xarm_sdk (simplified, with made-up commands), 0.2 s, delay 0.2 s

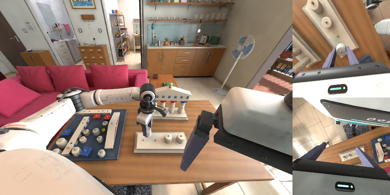R 248 -60 374, 0 0 -100, 1 100 0, 128. L 429 189 111, 0 0 -100, -100 -4 0, 41. Base. Camera 146 42 593, 69 38 -61, 48 -88 0
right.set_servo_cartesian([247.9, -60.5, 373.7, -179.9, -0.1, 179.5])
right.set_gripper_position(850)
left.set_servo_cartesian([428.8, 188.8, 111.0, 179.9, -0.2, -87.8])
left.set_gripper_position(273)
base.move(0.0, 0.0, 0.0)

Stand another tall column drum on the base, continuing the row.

right.set_servo_cartesian([247.8, -60.3, 373.5, -179.9, -0.1, 179.5])
left.set_servo_cartesian([440.8, 141.1, 88.1, 180.0, -0.2, -87.4])
left.set_gripper_position(185)
